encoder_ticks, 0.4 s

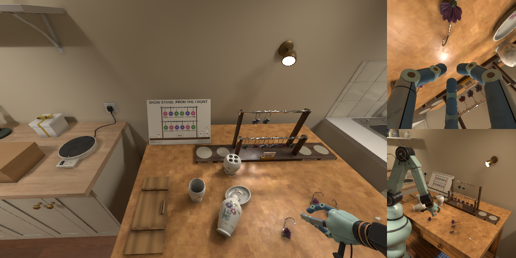R joints 67 15 143 -106 -42 20, 259 -232 104, 58 16 -80, 71 39 59, 20, tips 0 -18 147, 16 9 147, -15 9 146. Torso joints 318. Base. Camera 54 207 684, 79 -3 -61, -4 -100 0
2806,2214,3679,846,1566,2280,20,0,-18,147,16,9,147,-15,9,146,318,0,0,2048

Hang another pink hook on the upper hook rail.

2773,2311,3639,795,1589,2330,20,0,-18,147,15,9,147,-15,9,146,318,0,0,2048
